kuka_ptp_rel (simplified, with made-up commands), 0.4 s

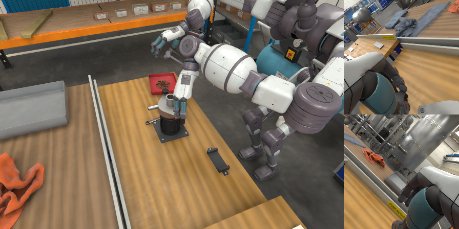R joints 141 75 -111 130 30 -52 66, 728 -300 958, 45 -7 -89, 88 21 42, 43, tips 21 26 153, 30 89 155, 6 90 155. L joints 122 30 -86 100 57 -115 119, 787 111 922, 0 1 -100, -53 -85 0, 20, tips 21 -36 153, 30 -76 155, 5 -76 154. Torso joints 321. Base. Camera 1071 723 1528, -27 -68 -68, -93 36 2

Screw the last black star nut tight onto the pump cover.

R: PTP_REL {A1 0.85, A2 -0.04, A3 0.34, A4 0.28, A5 0.94, A6 -0.57, A7 -0.54}
L: PTP_REL {A1 11.16, A2 -7.82, A3 -14.43, A4 -8.51, A5 17.98, A6 2.62, A7 19.74}
L: GRIP(5.1)
SET_torso({t1 -6.3})
